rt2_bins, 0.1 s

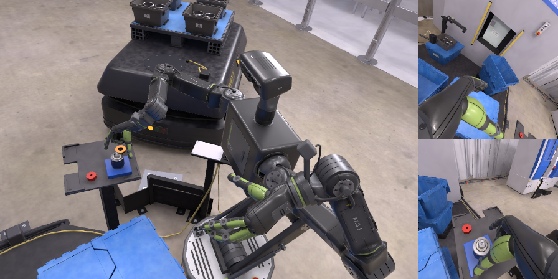R 511 -151 1011, 31 36 -88, 76 -65 0, 63, tips 15 -8 124, 15 98 125, 6 44 75, -10 40 66, -21 39 59. L 337 380 1340, 57 -70 -43, -65 -70 28, 96, tips 15 12 123, 21 -106 124, 4 -106 125, -13 -107 122, -28 -104 102. Base. Camera 528 706 1840, -30 -68 -67, -94 32 10

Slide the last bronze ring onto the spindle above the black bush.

0 127 120 122 127 129 133 133 128 129 128 128 124 123 128 128 128 128 128 128 128 128 128 128 128 128 128 128 128 0 128 128 128 128 128 128 128 128 128 128 128 128 128 128 128 128 128 128
